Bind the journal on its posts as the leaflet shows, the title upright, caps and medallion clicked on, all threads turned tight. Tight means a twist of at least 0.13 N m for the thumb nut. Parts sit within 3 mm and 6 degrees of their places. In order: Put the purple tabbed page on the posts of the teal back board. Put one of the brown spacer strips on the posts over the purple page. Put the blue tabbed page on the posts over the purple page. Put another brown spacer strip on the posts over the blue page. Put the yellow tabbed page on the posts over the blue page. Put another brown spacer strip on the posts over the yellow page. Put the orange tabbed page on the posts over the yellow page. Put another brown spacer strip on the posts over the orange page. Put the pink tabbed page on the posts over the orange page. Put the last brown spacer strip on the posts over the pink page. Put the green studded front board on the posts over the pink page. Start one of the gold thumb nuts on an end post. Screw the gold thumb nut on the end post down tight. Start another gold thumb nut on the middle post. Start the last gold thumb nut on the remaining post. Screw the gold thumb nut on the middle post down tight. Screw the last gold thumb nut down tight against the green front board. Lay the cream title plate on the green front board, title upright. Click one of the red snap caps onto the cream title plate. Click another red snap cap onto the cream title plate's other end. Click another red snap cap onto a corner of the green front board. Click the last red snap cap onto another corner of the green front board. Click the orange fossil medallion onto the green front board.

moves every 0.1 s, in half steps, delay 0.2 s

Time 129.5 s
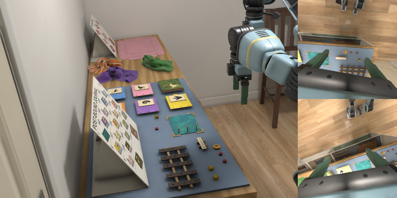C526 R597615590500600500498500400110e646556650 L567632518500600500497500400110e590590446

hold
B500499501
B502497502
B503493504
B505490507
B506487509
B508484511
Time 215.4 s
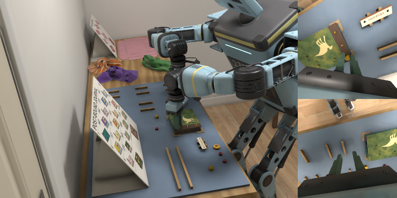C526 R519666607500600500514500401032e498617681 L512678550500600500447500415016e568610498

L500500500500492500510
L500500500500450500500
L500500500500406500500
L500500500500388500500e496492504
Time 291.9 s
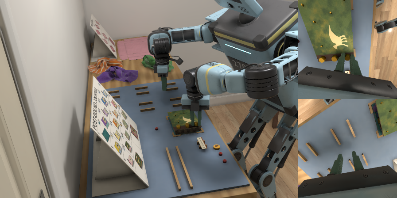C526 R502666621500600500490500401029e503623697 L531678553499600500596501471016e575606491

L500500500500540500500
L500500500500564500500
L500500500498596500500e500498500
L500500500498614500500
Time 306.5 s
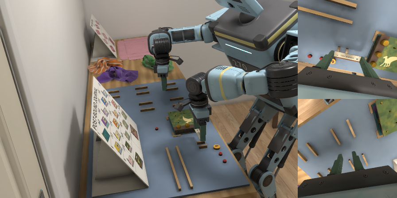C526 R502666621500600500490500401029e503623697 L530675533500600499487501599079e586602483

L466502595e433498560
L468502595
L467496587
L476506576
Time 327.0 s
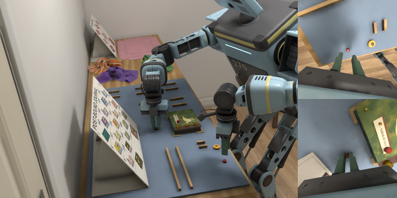C526 R489686561500600500599500486013e503628637 L549674496500600499539501592028e620606469

hold
R500494500
R500486500
R500472500
R502462500500504500500
R508458505500530500500
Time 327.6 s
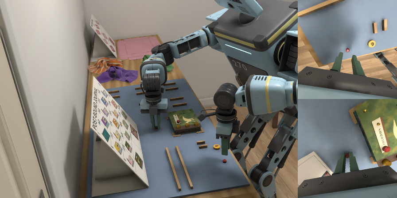C526 R489684561500600500599500486013e503628637 L549674496500600499539501592028e620606469

R519462512500560500500
R534470523500574500500e490494527
R549482532500576498500e489500535
R562492539500576498500
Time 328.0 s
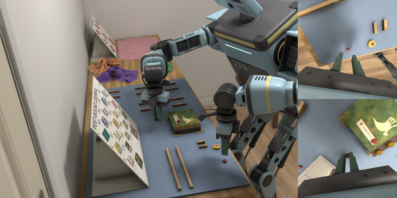C526 R493675563499600500587501450013e501624640 L549674496500600499539500592028e620606469

R566500541502576498500
R555500535502576498500
R542500526502574498500
R527500516500560498500
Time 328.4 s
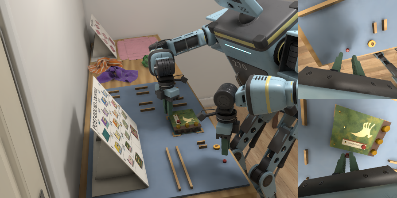C526 R506674571500600500546500411013e499628648 L549674496500600499539500592028e620606469

R517502509500542500500e499504510
R506502505500524500500
R502500502
hold
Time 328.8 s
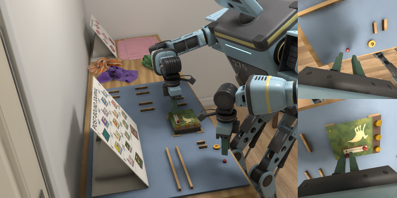C526 R510674574500600500514500401013e499629650 L549674496500600499539501592028e620606469

hold
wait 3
R502506500 L498510500
R504512500 L498524500
R502514502 L498534500502500500500
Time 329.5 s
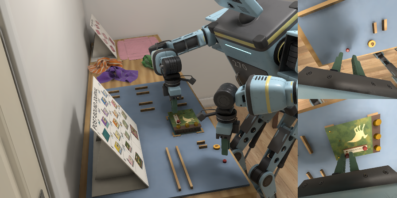C526 R510674574500600500513500401013e499629650 L549674496500600499539501592028e620606469

R502512502 L500538500
R502510500 L500534500e494506501
R500508500 L500528502
R500510500 L498518500
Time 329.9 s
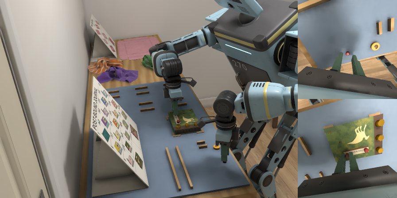C526 R511677574500600500513500401013e500631650 L549681496500600500539500592028e619609469

R500510500 L500512500
R500510500 L500506500
R500512500 L500502500500500502479
R500514500
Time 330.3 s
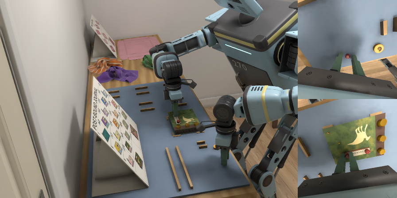C526 R511678574500600500513500401013e500632650 L549685497500600500539500592028e618610469

R500516500 L498502498500500500500
R500516500
L500500500
hold
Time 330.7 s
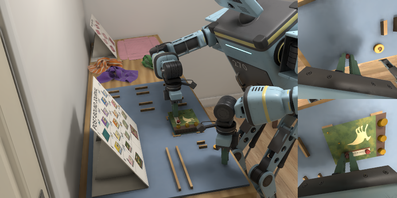C526 R511679574500600500514500401013e500632650 L549685496500600500539500592012e618610469

hold
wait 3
R500508500 L498494500
R500502500502500500511 L498486500
L495472508500494500500
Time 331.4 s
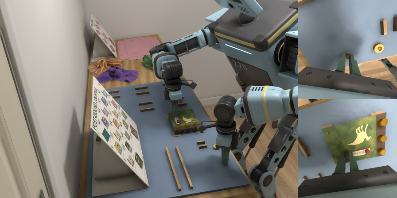C526 R511679574500600500514500401013e500632650 L549685497500600500539500592012e618610469

R500500500 L490462521500490500500
R500494500 L481460540500488500500
R500486502 L473462557500488500500
R499472510 L462472575500488498500e431480520
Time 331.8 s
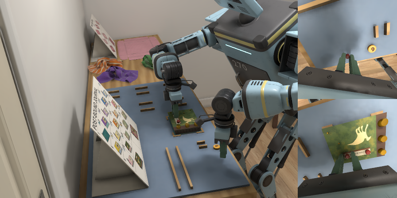C526 R511679574500600501514501401024e500632650 L547679500499600500534500594012e618608469

R496464522498500500505 L456482590500488498500e420478527
R495460541 L452490596500486500500
R493462559 L452498598500486502500
R491474579e487466577 L454504598500488500500
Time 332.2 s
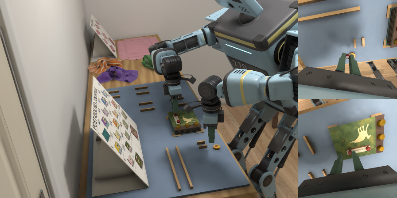C526 R510672578500600500514500401029e499630652 L539673517500600500525500597012e604604473

R488480593e490462595 L452500596500488500500e416494553
R487488602e503482600 L452498596500488502500
R489494603e513492603 L452498596500488502500
R489500603e521494603 L454502598502488500500
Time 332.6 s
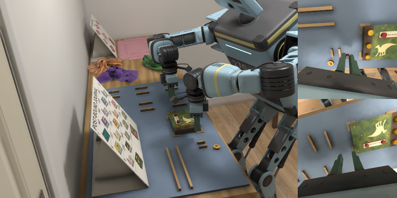C526 R508667598499600499513499401029e497623675 L527673541500600499514501599012e581602487

R487500602e527492604 L454502596502488500500
R487498602 L452498596500486502500
R489498601 L454500594500486502500
R490498591 L457500586500488500500
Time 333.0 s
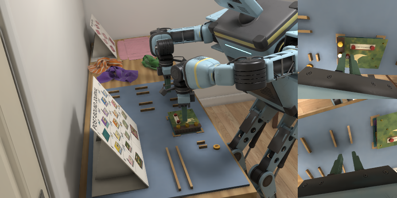C526 R505666621500600499514499401029e503621698 L517673562500600500504500600012e565604503

R491500579 L464500575500488500500
R493500563502500500500 L471500561500488502500
R494500547 L478500544500488502500
R495498531 L484500527500490502500
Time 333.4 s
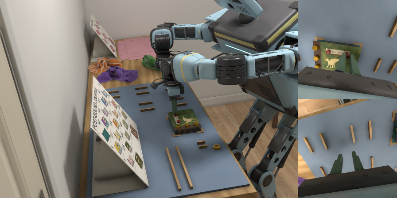C526 R503666639500600500514500401029e513619715 L509673579500600500494500600012e556605519

R497500516 L491500515500492500500
R499500506 L497500506
R500500502
hold
